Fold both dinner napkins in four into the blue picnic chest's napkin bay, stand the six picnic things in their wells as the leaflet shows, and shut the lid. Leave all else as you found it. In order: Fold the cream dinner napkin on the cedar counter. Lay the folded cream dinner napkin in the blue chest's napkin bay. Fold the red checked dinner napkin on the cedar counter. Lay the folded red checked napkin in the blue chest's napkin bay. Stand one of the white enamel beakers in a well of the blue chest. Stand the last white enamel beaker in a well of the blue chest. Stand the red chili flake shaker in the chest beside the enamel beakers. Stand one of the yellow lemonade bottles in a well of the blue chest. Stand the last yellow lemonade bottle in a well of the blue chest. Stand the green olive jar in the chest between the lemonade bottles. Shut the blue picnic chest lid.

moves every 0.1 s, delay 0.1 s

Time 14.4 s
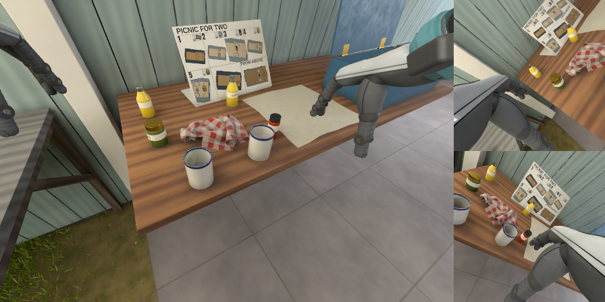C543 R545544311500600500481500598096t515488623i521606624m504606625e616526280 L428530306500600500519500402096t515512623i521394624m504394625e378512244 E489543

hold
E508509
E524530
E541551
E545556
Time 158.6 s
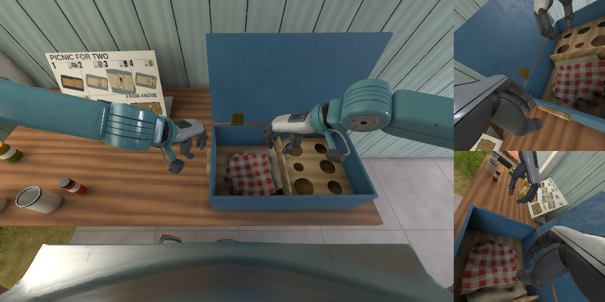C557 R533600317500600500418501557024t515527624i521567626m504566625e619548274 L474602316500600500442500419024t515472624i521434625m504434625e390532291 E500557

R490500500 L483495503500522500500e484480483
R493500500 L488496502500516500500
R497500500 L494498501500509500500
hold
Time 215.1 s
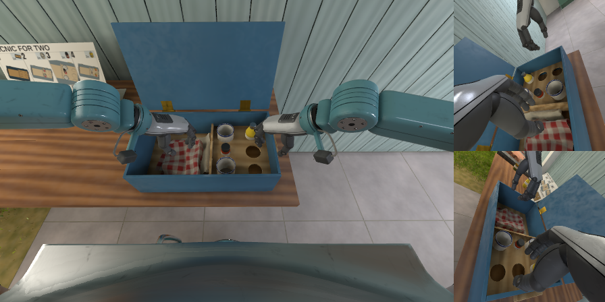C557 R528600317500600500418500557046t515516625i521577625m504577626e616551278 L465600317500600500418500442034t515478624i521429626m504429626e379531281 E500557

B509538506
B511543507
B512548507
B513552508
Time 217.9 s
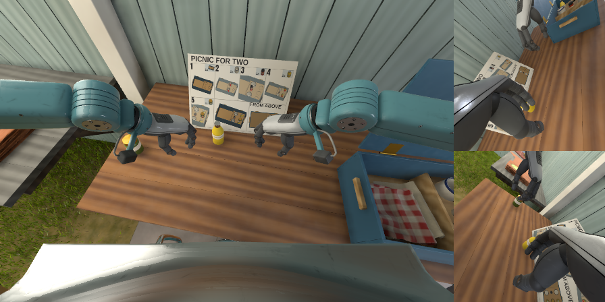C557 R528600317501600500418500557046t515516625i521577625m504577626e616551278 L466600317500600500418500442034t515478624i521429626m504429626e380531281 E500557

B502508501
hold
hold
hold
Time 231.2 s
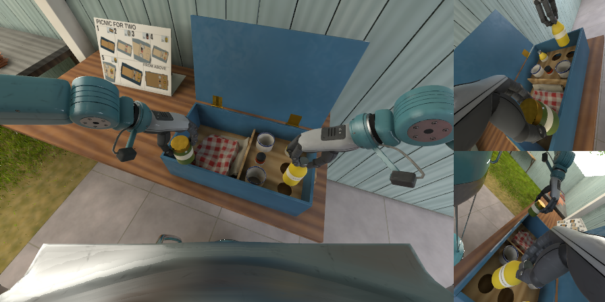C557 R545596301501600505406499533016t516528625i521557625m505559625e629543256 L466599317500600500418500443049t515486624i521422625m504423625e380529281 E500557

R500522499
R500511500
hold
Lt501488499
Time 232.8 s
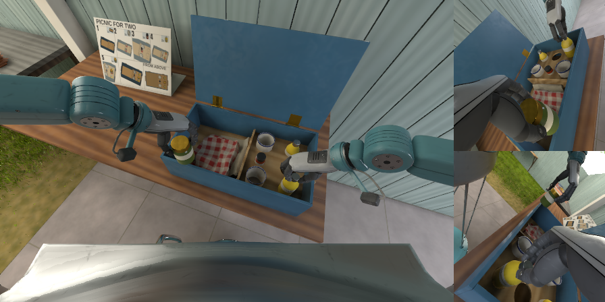C557 R546614300501600504406500533016t516528625i521557625m505559625e628549256 L466599317500600500418500443049t515487624i521422625m504423625e380529281 E500557

R500512500
R500520499
R499524500
R500519500
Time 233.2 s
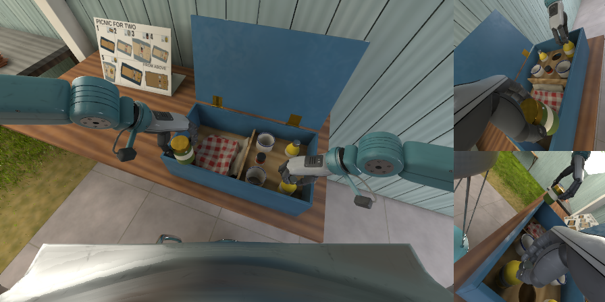C557 R546621300501600504406500533016t515528624i521557625m505559625e627551256 L466599317500600500418500443049t515487624i521422625m504423625e380529281 E500557

R500510500
R500504499
hold
hold
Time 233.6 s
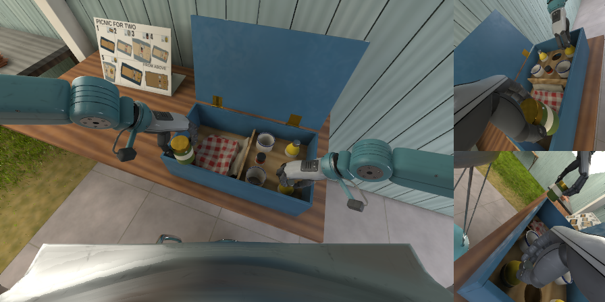C557 R546625300501600504406499533016t515528624i521557625m505559625e627554257 L466599317500600500418500443049t515487624i521422625m504423625e380529281 E500557

hold
Rt500510498i500497499m500494497 L500499500
Rt500503499i500499499m500498499 L500498500
Rt500499500i500501500m500501500
R500498500t500499500i500501500m500501500
R500493500t500499500i500502500m500502500
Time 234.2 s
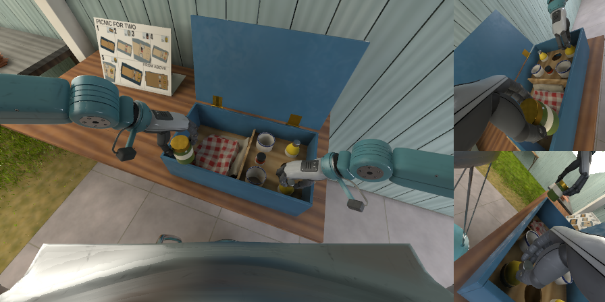C557 R546625300501600504406500533019t515526625i522558625m504560625e627554257 L466598317500600500418500443049t515487624i521422625m504423625e380529281 E500557

R500486500t500498500i500503500m500502500
R500474500t500495500i500508500m500507500
R501465500t500493500i500511501m500510500 L502500500
R508465499500502500500t500497500 L515500500
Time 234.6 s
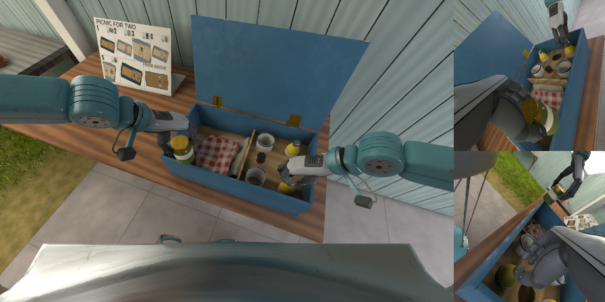C557 R546617300501600505406500533026t515523625i522563625m504565625e627551256 L466598317500600500418500443049t515487624i521422625m504423625e380529281 E500557

R517470499500503501500t500501500i500506500 L530500500500501500500
R525478498499504501500t500502500 L544500501
R529483498499504500500 L552501501500501500500
R530486498499505500500 L555501501500501500500e549503534
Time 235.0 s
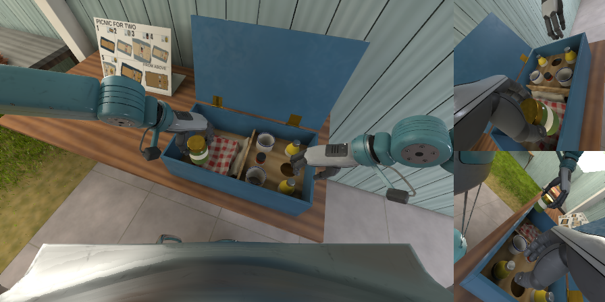C557 R554605299501600504407499537035t515522625i522571625m504572625e631543249 L480599318500600500417500444049t515487624i521422625m504423625e388530290 E500557

R530486497499505500500 L554501501500502500500e550502529
R530486497499505500500 L554501501e550504524
R530486497499505500500 L554501501501501499500e552506520
R531487497499505500500 L554501501501501499500e550506515
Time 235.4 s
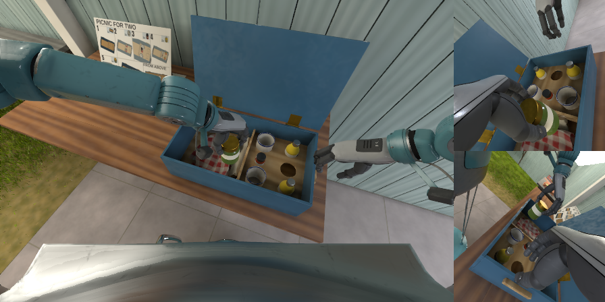C557 R566599298501600503410499544035t515522625i522571625m504572625e633535237 L503600318499600499416499445049t515487624i521422625m504423625e409531302 E500557

R531486498499505501500e499488474 L554500502500502500500e552505511
R530485498500505501500 L554500502500502500500e552504507
R530486497499505500500 L554502501e552506504
R530486497499505500500 L554500501501501499500
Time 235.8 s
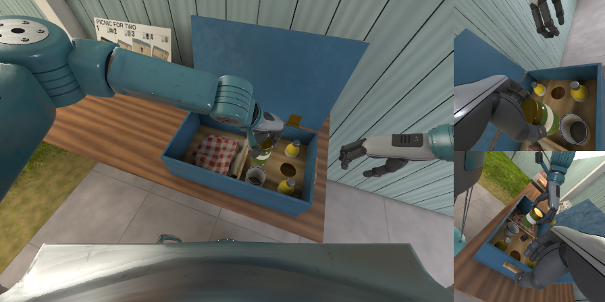C557 R579593297500600502414499551035t515522625i522571625m504572625e633530226 L526600319499600499415499447049t515487624i521422625m504423625e432534308 E500557

R530486497499504500500 L553502501501502499500e548520496
R528487498499504500500 L550504502e544533491
R524489498499504500500 L543512501500501500500e539541487
R516493499500503500500 L528526501e526546485
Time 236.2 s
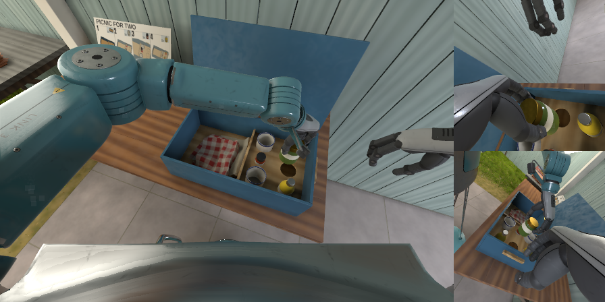C557 R591587296500600501417499556035t515522625i522571625m504572625e632527218 L548602319500600500414500449049t515487624i521422625m504423625e452542306 E500557

R508497499 L513537501e513548484
L503535502e504536488
L500526501e501521492
L499514500e499508497
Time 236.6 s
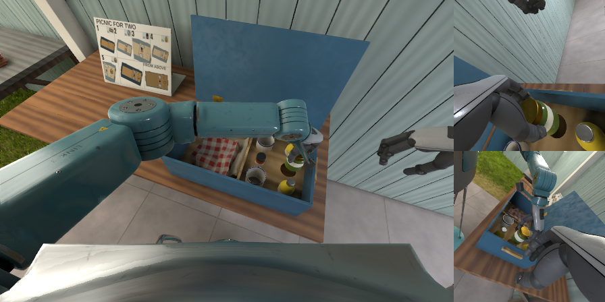C557 R595586296500600501418499557035t515522625i522571625m504572625e631526215 L554615319500600500414499449049t515487624i521422625m504423625e461559300 E500557

hold
R500500500
L500499500
L500501500
L501511502
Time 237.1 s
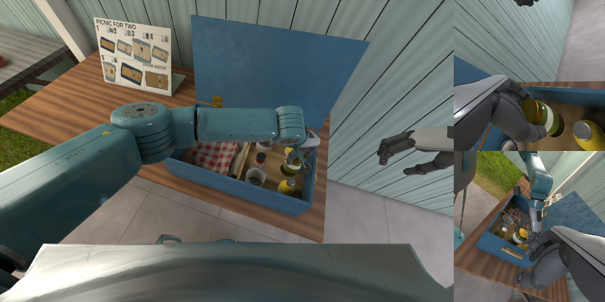C557 R595586296500600501418499557035t515522625i522571625m504572625e631526215 L554618319500600500414500449049t515487624i521422625m504423625e461561299 E500557

L501521503e504519491
L501521502e503519490
L500515501
L500508500
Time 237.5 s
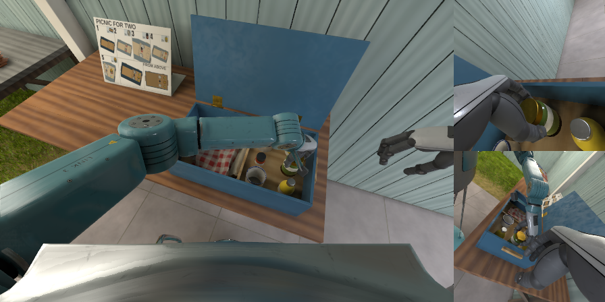C557 R595586296500600501418499557035t515522625i522571625m504572625e631526215 L554624320500600499414499449049t515487624i521422625m504423625e462566296 E500557

L500505500
L500502500
hold
hold
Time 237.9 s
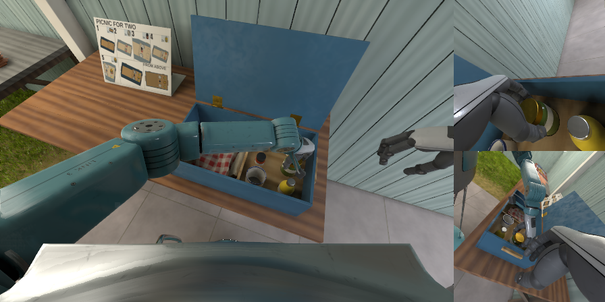C557 R595586296500600501418499557035t515522625i522571625m504572625e631526215 L554627320500600500414500449049t515487624i521422625m504423625e462568295 E500557

hold
L500505500
L500512500
L500520499
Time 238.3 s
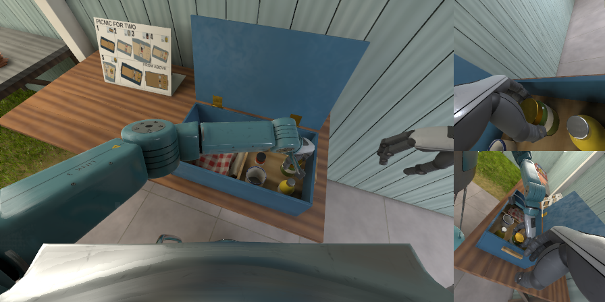C557 R595586296500600501418499557035t515522625i522571625m504572625e631526215 L554628320500600500414500449049t515487624i521422625m504423625e462568295 E500557

L500524499
L500519500
L500511500
hold
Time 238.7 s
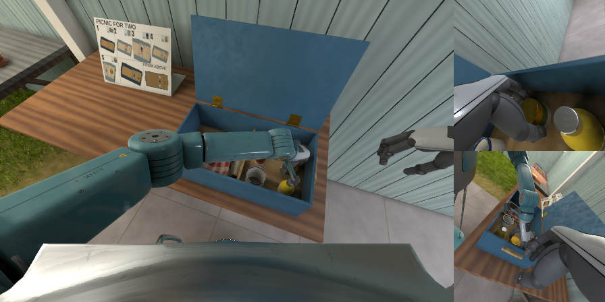C557 R595586296500600501418499557035t515522625i522571625m504572625e631526215 L554637320500600500414500449049t515487624i521422625m504423625e464572292 E500557

hold
hold
R500499500t500503500i500499500m500498500 Lt500490499i500506500m500504500
Rt500506500i500496500m500495500 Lt500496500i500502500m500501500
Rm500495500 Lt500501500i500499500m500499500
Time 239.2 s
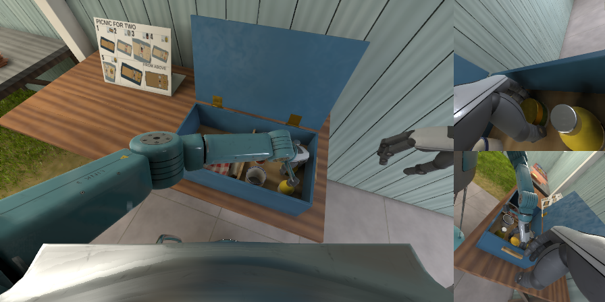C557 R595586296500600501418499557034t515522625i522571625m504571625e631526215 L554638320500600500414500449049t515487624i521422625m504423625e464573292 E500557

Ri500496500m500496500 L500499500t500501500i500499500m500499500
Rt500502500i499499500m500499500 L500494500t500502500i500498500m500498500
Rt500506498i499497499m500498499 L500486500t500502500i500498500m500497500
Rt500501500i499500500m500499500 L500475500t500505500i500495500m500494500
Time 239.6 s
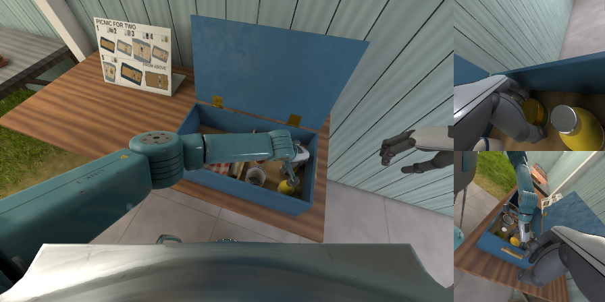C557 R595586296500600501418499557024t515528625i521567625m504566625e631526215 L554637320500600500414500449053t515488625i522420626m504421626e464572292 E500557

Rt500504499i500498500m500498500 L500464500i500494500m500493500
Rt500507498i500496499m500497499 L500455500
R499500501t500498500i501499500m499500500 L498451501i499497500
R493498506500503500500m500501500 L489457503
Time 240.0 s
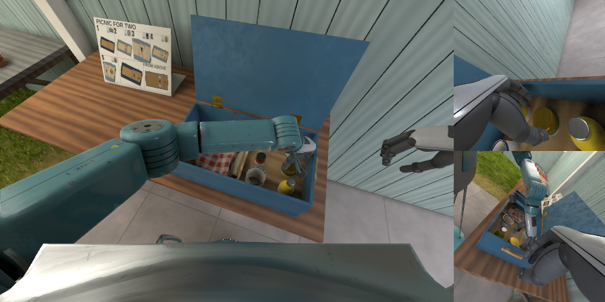C557 R595586296500600501418499557018t516532623i521565625m504564625e631526215 L554622320500600500414500449063t515493625i522415626m504414626e461567296 E500557

R485495512500505500500i500502501 L479467506
R476492520499508500500 L465480509500499500500e464488514
R469491526499511500500 L454490512500498500500e455491512
R466490528500512500500 L449494513e451495507
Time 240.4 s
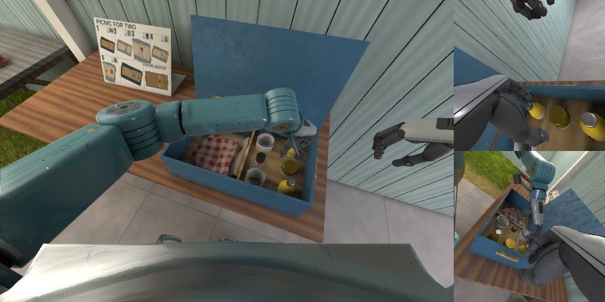C557 R589584301500600500422500563022t515529624i521565625m504565625e632527221 L545608322500600501414500449065t515493625i521414626m504414626e452561302 E500557

R466489528501512500500 L449494513499498500500e451497503
R466489528500512500500 L449495512e452496500
R466489528500512500500 L449495513500498500500
R466489529500512501500 L449494514
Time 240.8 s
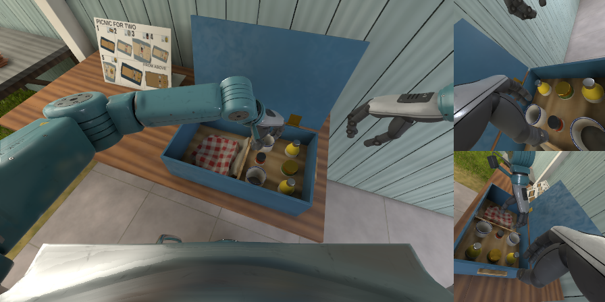C557 R575580312500600500434500575022t515528624i521565625m504565625e633533237 L524605328501600500416501446065t515493625i521414626m504414626e431559303 E500557

R466489528500513501500 L449495513500498501500
R466489528500513500500 L449494513
R466489528500512500500 L449494513499498500500
R466489528500512500500e477504549 L450494513
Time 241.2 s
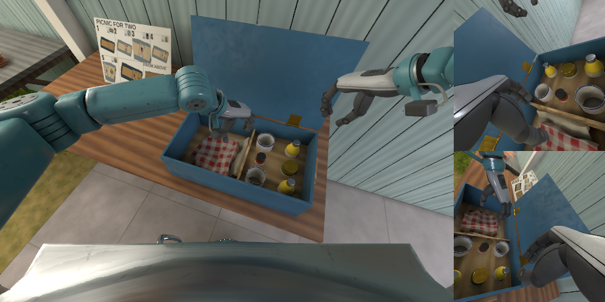C557 R560575324500600499449501586022t515528624i521565625m504565625e628540259 L502603333500600501417501444065t515493625i521414626m504414626e412557300 E500557

R468490526501511500500 L452495512e465489485
R476492520501508500500 L463496509500499501500
R484495513500506500500 L476497506
R493498506 L489499502500499500500
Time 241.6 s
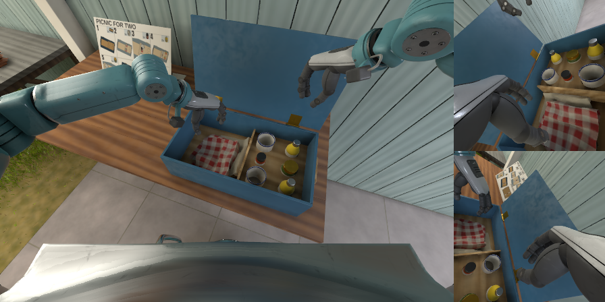C557 R548571335500600500462500593022t515528624i521565625m504565625e619540277 L483601338500600500418501443065t515493625i521414626m504414626e398553293 E500557

R498500502
hold
hold
R497493506500503500500 L493501502
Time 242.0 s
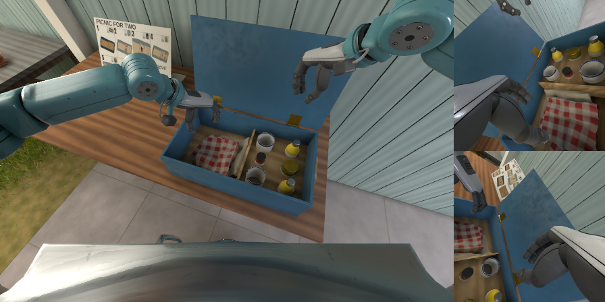C557 R545570337500600500465500594022t515528624i521565625m504565625e616541280 L480600339501600500419501442065t515493625i521414626m504414626e395553292 E500557

R494485514500507500500 L483501503
R489474524500513500500 L469502505
R485466532500517500500 L460502506
R483461536501519500500 L455502507
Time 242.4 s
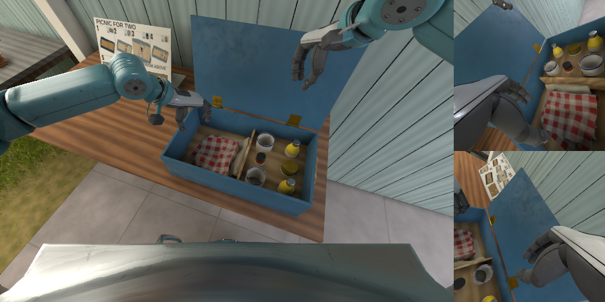C557 R542562344500600499478501598022t515528624i521565625m504565625e611538286 L471601340500600500419501442065t515493625i521414626m504414626e391552289 E500557

R483460537501520500500 L454502507
R485462537501520500500 L454502507
R486466539501520499500 L455503507500499500500
R490477543501517499500 L457502507500493501500e484493482
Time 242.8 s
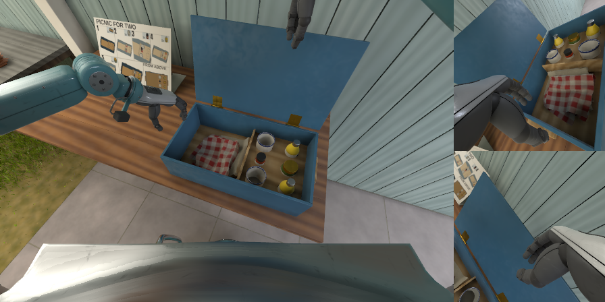C557 R536546360499600500507500600022t515528624i521565625m504565625e594528298 L451602343501600500419501442065t515493625i521414626m504414626e381551280 E500557

R495488548501513500500 L459502507499486501500e485493482
R501498551501511500500 L461502506499482501500e486493482
R504505551501510500500 L465502506500481500500
R503507542501508500500 L472501505500484500500
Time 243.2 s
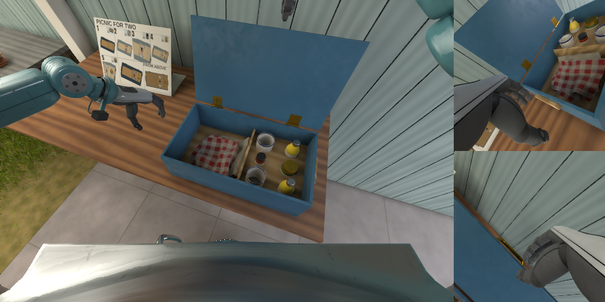C557 R534542380500600499526501596022t515528624i521565625m504565625e575521305 L434603346500600500432500427065t515493625i521414626m504414626e375548273 E500557

R503506530501506499500 L480501503500488500500
R503503517 L490500501
R502501507 L497500500500498501500
hold
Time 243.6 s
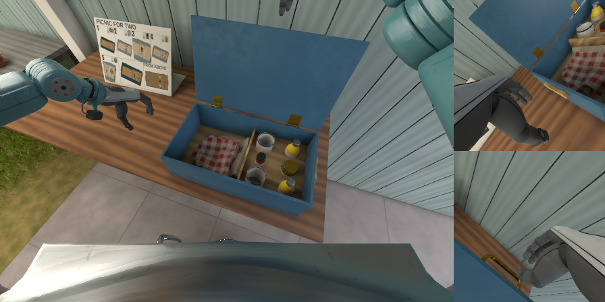C557 R535543390500600499533501594022t515528624i521565625m504565625e559518306 L427603347500600500443500418065t515493625i521414626m504414626e372547269 E500557

L501500500500500500500
hold
hold
R500505500
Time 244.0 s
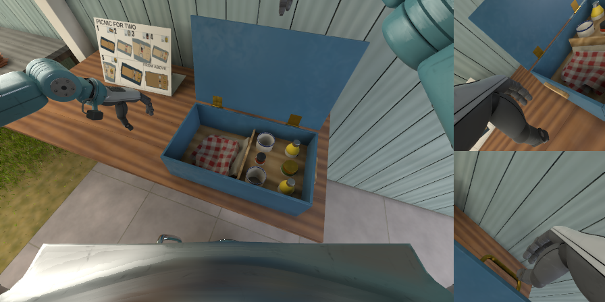C557 R535543391500600500533500594022t515528624i521565625m504565625e559518306 L427603347500600500444500417065t515493625i521414626m504414626e372547269 E500557

R500510500
R500517500
R499522499
R498522494
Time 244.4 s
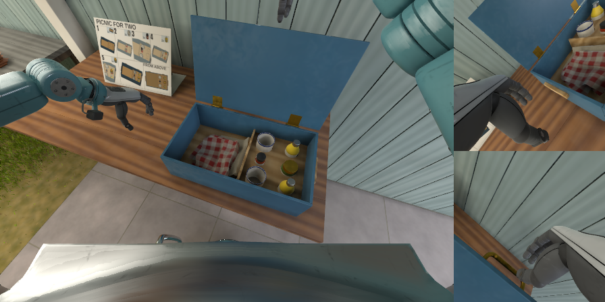C557 R535549391500600500533500594022t515528624i521565625m504565625e561521307 L427603347500600500444500417065t515493625i521414626m504414626e372547269 E500557

R495517486
R491510473e525508498
R487505462t499497501e526505497
R485505458t499496501e524508495
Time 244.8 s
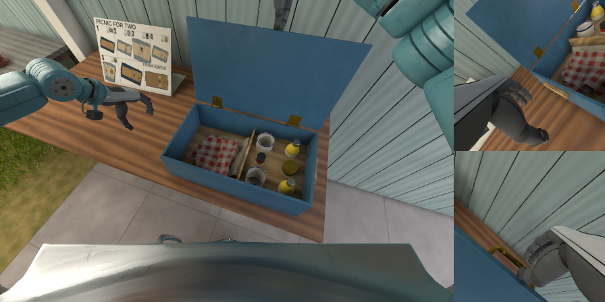C557 R531553381500600501533499594020t516531624i521565625m504565625e572526306 L427603347500600500443500418065t515493625i521414626m504414626e372547269 E500557

R486508460t499496501e519508496
R489504469t500497501
R492503478
R496501489
